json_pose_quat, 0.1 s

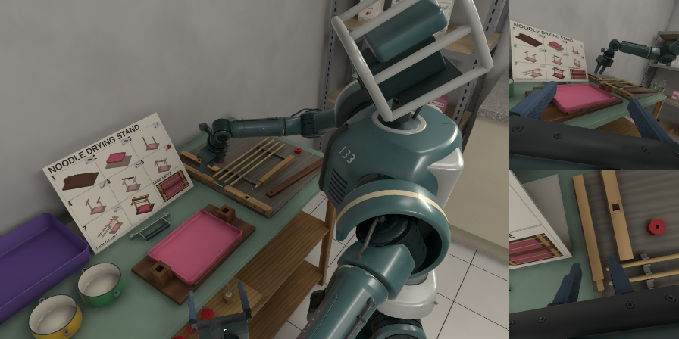R 561 -406 78, 37 -20 -90, -48 -88 0, 40. L 387 146 123, 38 -92 12, -92 -39 -3, 110. Base. Camera 194 700 932, 13 -79 -60, -99 -16 -1
{"right": {"position": [0.561, -0.406, 0.078], "rotation": [0.054, 0.946, -0.241, 0.212], "gripper": 0.040}, "left": {"position": [0.387, 0.146, 0.123], "rotation": [0.405, 0.545, -0.377, 0.630], "gripper": 0.110}, "base": [0.000, 0.000, 0.000]}

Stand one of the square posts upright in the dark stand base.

{"right": {"position": [0.563, -0.406, 0.073]}}
